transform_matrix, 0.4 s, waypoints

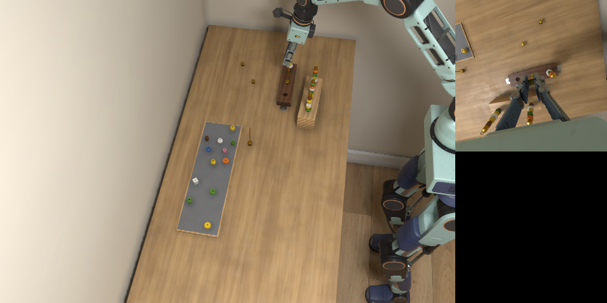R 553 -294 143, 19 -1 -98, -1 -100 0, 15. Base. Camera 483 1000 1468, 13 -55 -83, -98 -18 -3
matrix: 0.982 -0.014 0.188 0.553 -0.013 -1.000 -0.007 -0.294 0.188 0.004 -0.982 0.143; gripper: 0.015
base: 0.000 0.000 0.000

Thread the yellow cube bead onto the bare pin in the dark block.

matrix: 0.982 -0.014 0.188 0.550 -0.013 -1.000 -0.006 -0.292 0.188 0.003 -0.982 0.135; gripper: 0.012
